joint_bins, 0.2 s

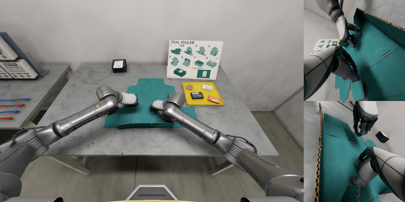R joints 29 25 -48 103 33 -65 8, 582 -31 3, 0 -1 -100, 63 78 0, 23, tips 15 21 120, 18 74 120, 7 47 78, -11 44 70. L joints 32 42 -48 109 47 -52 -29, 625 129 52, 40 6 -91, -17 99 -1, 0, tips 18 -42 122, 20 -57 123, 7 -47 74, -11 -44 66. Torso joints 794. Base. Head 0 49. Camera 127 0 670, 66 0 -75, 0 -100 0

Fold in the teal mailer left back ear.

128 128 128 127 128 128 128 63 128 128 128 128 128 128 128 128 128 128 128 128 141 132 130 110 171 126 115 57 126 141 128 127 113 128 127 128 132 128 128 132 128 128 128 128 128 128
